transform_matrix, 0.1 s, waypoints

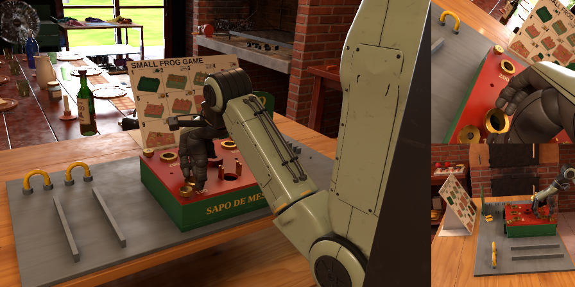R 459 124 113, 0 0 -100, 100 6 0, 41, tips 19 25 148, 31 86 150, 8 84 150, -13 51 68. Base. Camera -288 308 522, 88 -27 -39, -28 -96 3
matrix: -0.065 0.998 0.000 0.459 0.998 0.065 0.001 0.124 0.001 0.000 -1.000 0.113; gripper: 0.041; thumb: 0.019 0.025 0.148; index: 0.031 0.086 0.150; middle: 0.008 0.084 0.150; ring: -0.013 0.051 0.068
base: 0.000 0.000 0.000

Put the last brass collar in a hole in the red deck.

gripper: 0.052; thumb: 0.019 0.020 0.149; index: 0.031 0.092 0.150; middle: 0.008 0.092 0.150; ring: -0.013 0.049 0.074
base: 0.000 0.000 0.001
